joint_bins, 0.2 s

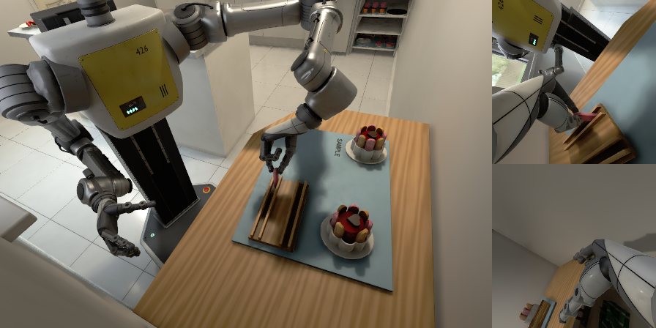R joints -49 0 -16 135 -42 1 130, 357 -225 906, 81 59 4, 59 -81 -6, 104, tips 9 -10 133, 25 112 135, 7 113 135, -11 113 131. L joints 79 61 -75 111 134 -65 -112, 525 102 941, 18 -42 -89, 92 39 0, 0, tips 17 -39 135, 17 -62 136, 7 -47 79, -11 -43 71. Torso joints 678. Base. Camera 796 -245 1420, -52 46 -72, 73 67 -9

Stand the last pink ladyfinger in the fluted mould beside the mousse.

128 128 128 128 128 128 128 255 128 128 128 128 128 128 128 128 128 128 128 128 128 128 128 128 128 128 128 0 128 128 128 128 128 128 128 128 126 128 128 126 128 128 128 128
